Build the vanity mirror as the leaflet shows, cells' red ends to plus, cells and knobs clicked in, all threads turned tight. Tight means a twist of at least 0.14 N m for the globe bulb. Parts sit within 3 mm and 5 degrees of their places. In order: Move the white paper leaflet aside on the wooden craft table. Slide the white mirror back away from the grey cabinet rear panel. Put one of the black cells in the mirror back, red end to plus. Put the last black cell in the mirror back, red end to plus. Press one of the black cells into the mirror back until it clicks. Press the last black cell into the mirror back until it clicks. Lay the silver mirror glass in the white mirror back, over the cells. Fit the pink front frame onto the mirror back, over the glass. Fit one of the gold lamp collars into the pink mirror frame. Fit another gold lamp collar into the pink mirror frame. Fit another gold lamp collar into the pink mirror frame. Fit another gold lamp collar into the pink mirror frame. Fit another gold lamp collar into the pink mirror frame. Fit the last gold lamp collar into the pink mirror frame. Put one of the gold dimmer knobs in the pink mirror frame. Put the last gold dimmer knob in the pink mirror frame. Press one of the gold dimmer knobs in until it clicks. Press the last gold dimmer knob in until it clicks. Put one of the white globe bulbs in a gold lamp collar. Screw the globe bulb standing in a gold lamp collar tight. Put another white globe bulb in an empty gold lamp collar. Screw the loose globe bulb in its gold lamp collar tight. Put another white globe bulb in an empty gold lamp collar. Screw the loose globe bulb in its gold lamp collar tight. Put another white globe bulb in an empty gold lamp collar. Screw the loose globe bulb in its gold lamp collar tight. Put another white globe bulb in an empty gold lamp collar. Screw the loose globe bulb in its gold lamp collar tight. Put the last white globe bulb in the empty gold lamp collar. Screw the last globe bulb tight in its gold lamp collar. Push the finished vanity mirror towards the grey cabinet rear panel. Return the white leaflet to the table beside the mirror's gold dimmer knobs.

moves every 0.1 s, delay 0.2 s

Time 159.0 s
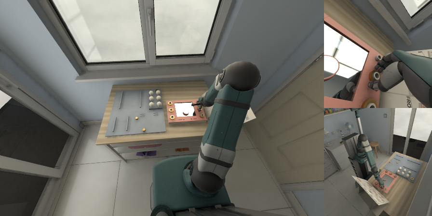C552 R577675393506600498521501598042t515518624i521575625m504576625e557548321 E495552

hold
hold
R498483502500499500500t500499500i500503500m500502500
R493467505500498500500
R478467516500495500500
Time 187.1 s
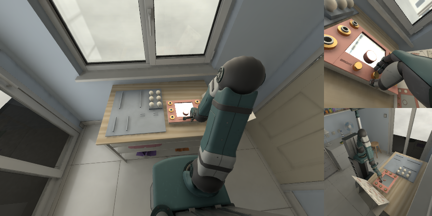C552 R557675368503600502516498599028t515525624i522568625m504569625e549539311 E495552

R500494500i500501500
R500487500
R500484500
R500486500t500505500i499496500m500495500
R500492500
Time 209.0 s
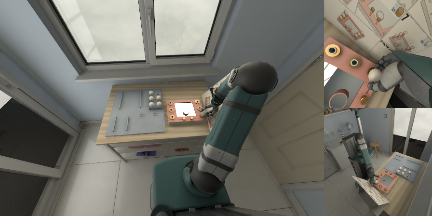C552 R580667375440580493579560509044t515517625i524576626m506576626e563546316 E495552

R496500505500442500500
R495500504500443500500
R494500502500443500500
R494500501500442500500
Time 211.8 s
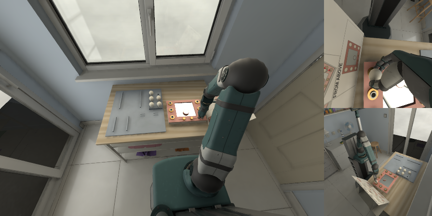C552 R579667375544580541442560445033t514523624i524570625m506572625e554543315 E495552

R500500507500558500500
R501500507501558500500
R502500507501558499500
R504500506501558500500
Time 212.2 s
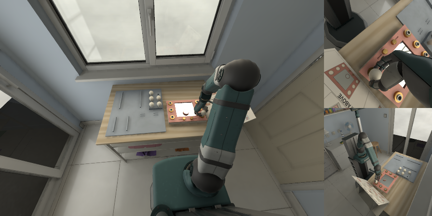C552 R578667375560580494420560506033t515523624i524570625m506572625e555546320 E495552

R505500505501558500500
R505500504500558500500
R506500503500558500500
R507500502500558500500
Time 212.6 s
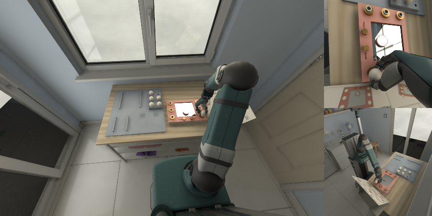C552 R579667376530580448460560569033t515523624i524570625m506571625e558549322 E495552

R507500501501558500500
R507500499500558500500
R506499498500558500500
R506500497500557500500
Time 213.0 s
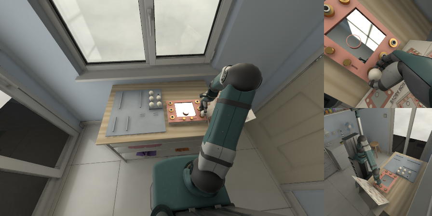C552 R579667376487580441517560578033t515523624i524570625m506571625e562549321 E495552

R505500496500557500500
R504499495500558500500
R503500494500558500500
R501500494500558500500
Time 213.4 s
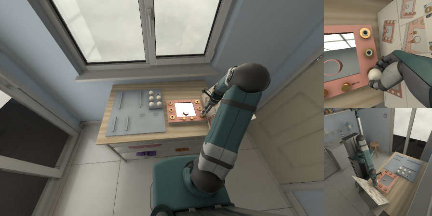C552 R580667376448580471570560539033t515523624i524570625m506570625e563547317 E495552

R500499494500558500500t503518496
R499499494499558500500
R497500495499558500500
R496500495500558500500
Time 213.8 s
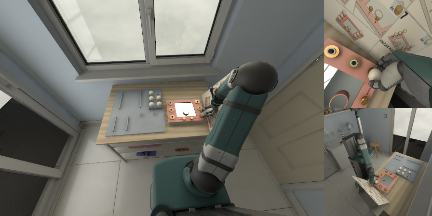C552 R580668375443580520576560474033t515522624i524570625m506570625e561543313 E495552

R495499497500557500500
R495499498500557500500
R495500499500551500500
R496500500500540500500
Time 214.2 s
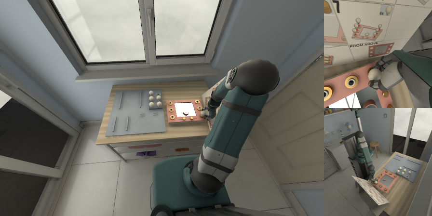C552 R579668374477580556530560426033t515523624i524570625m506571625e557541312 E495552

Rt502509498i499496499m500496499
R502499500500495500500t499500500i500499500m500500501
R504499500500472500500t500498500i500502500m500502500
R506500501500456500500t500496500i500504500m500504500
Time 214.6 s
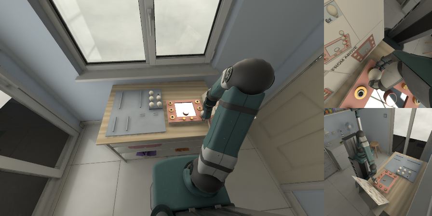C552 R579668374504580560495560420033t515522624i524570625m505571625e556541312 E495552

R505500502500447500500t500496500i500504500m500504499
R504500503500445500500i500503500
R504500504500445500500i500502500
R504500505501445500500m501500500
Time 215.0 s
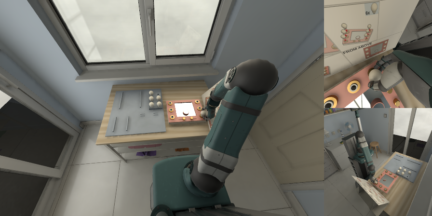C552 R580668375462580546551560438042t515518625i524575626m505575625e559542312 E495552

R502500505500445500500
R501500506500445500500t501500500m501500500
R500500507501445500500
R499500506501444500500t500501500
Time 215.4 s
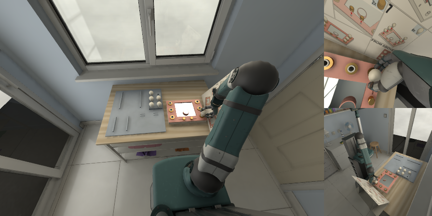C552 R580667375440580504580560494043t515517625i524576626m506576625e562545315 E495552

R498500505500445500500
R497500505500445500500i499500500
R496500505500445500500
R495500503500445500500
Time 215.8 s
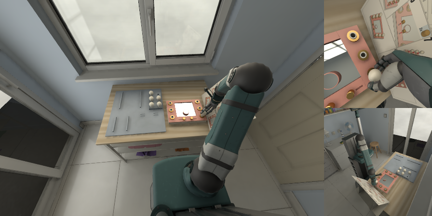C552 R580668376451580464564560547043t515518625i524576626m506576625e563548319 E495552

R494500501500445500500
R494500501500445500500
R495500500500451500500t500505500i500495500m500495500
R496500500500462500500
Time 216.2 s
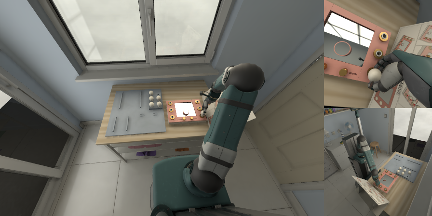C552 R579668376493580440510560579043t515518625i523576626m506576625e560550322 E495552

R497499499500475500500t500505500i500495500m500495500
Rt500499500i500499500m500495500
R500500500t500503499i500498499m500499499
R500500500500500500500t501511498i500494499m500496499
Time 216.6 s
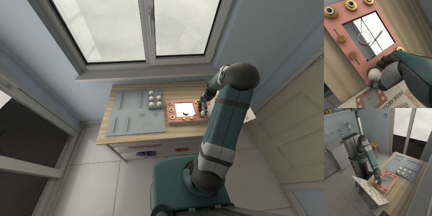C552 R579667376521580444472560575035t515521625i524572626m506571625e559549322 E495552

Rt501515497i499493499m500495498
R501500500500506500500t501513497
R502500500500517500500t501513497i499493498m500493498
R504500500500531500500t501514497i499492498
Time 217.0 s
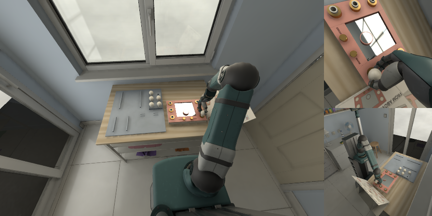C552 R579667376520580443474560576033t515523624i524571626m506571625e559549322 E495552

R505500500500544500500t502516496m500492497
R506500499500552500500t502517496i499491498
R506500498500555500500
R505500497500555500500
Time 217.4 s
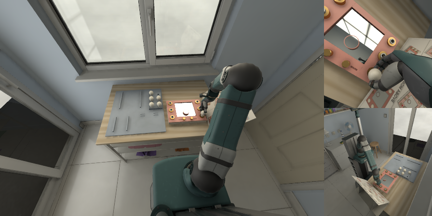C552 R579668376485580442520560578033t515523624i524571625m507571625e561549321 E495552

R505500496500555500500
R504500496500555500500t503518496m499491498
R503500495500555500500
R502500495499555500500
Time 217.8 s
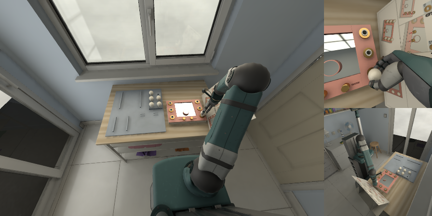C552 R580668375448580471570560540033t514523624i524570625m506570625e563547318 E495552

R500500495499555500500t503519495
R500500494500555500500
R498500495500556500500
R497500496500556500500
